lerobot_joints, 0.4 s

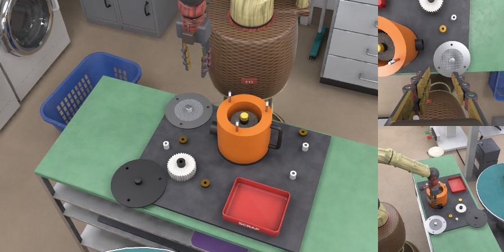R joints 23 -10 29 108 0 52 -6, 430 -168 1118, 1 0 -100, -29 -96 0, 44. Torso joints 266. Base. Camera 1472 -16 2124, -62 -12 -78, -10 99 -7
{"j1.pos": 22.8, "j2.pos": -9.8, "j3.pos": 29.3, "j4.pos": 107.8, "j5.pos": -0.1, "j6.pos": 52.2, "j7.pos": -5.9, "grip.pos": 33, "t1.pos": 265.6, "forward.pos": 0.0, "left.pos": 0.0, "turn_left.pos": 0.0}

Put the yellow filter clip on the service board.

{"j1.pos": 9.8, "j2.pos": -5.2, "j3.pos": 27.5, "j4.pos": 102.1, "j5.pos": 0.3, "j6.pos": 55.5, "j7.pos": 6.9, "grip.pos": 33, "t1.pos": 265.6, "forward.pos": 0.0, "left.pos": 0.0, "turn_left.pos": 0.0}
